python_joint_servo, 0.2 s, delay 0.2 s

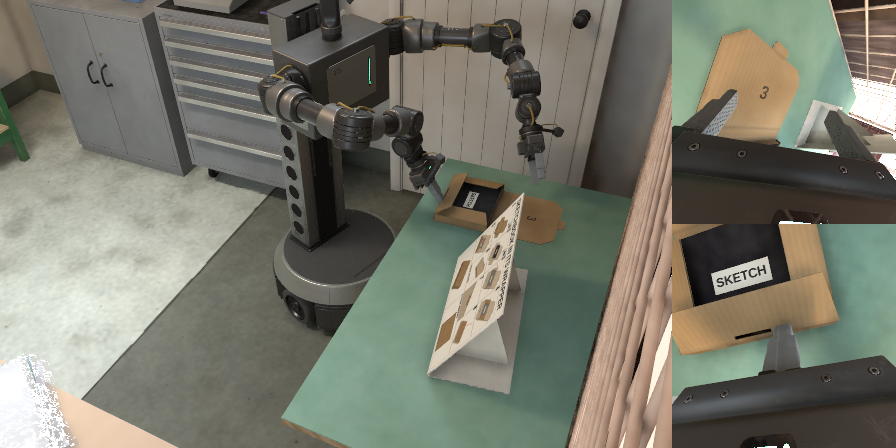R joints 99 11 -110 113 -64 -29 -10, 531 -35 798, 48 18 -86, 35 -94 0, 0. L joints 96 31 -106 80 -33 -3 2, 744 158 869, 57 -44 -69, 43 -56 71, 110. Torso joints 598. Base. Camera 1519 -1311 2062, -58 50 -65, 69 72 -6
right.servo_j([1.728, 0.185, -1.915, 1.980, -1.125, -0.510, -0.181])
right.gripper.move(0.000)
left.servo_j([1.671, 0.550, -1.843, 1.393, -0.579, -0.046, 0.042])
left.gripper.move(0.110)
torso.move(0.598)
base.move(0.000, 0.000, 0.000)

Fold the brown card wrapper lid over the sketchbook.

right.servo_j([1.714, 0.182, -1.921, 1.957, -1.114, -0.502, -0.204])
left.servo_j([1.486, 0.638, -1.761, 1.302, -0.225, -0.089, -0.043])
